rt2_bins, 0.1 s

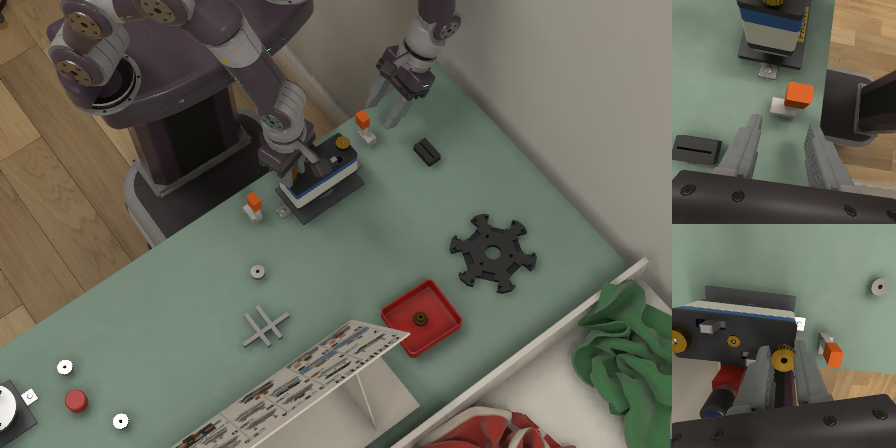R 343 -2 123, 0 0 -100, 31 -95 0, 24. L 308 223 60, 1 -54 -84, -100 -2 0, 46. Base. Camera 1168 -433 1833, -37 23 -90, 58 81 -3

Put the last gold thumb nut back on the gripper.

0 128 128 127 128 128 128 255 128 128 128 128 128 128 129 128 128 128
